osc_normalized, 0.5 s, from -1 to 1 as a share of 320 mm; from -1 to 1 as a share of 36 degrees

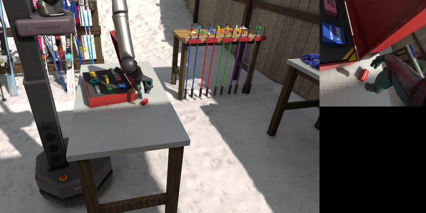R 451 -296 847, 11 -12 -99, 74 68 0, 55, tips 15 12 124, 24 81 125, 7 82 125, -10 40 66, -21 39 59. Base. Camera 83 -1382 1471, 34 78 -52, 92 -38 3

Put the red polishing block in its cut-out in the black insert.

[0.001, 0.000, -0.015, 0.000, 0.000, 0.000, -0.15, 0.000, 0.000, 0.000, 0.000, 0.000, 0.000, 0.000, 0.000, 0.000, 0.000, 0.000, 0.000, 0.000, 0.000, 0.000, 0.000, 0.000, 0.000]
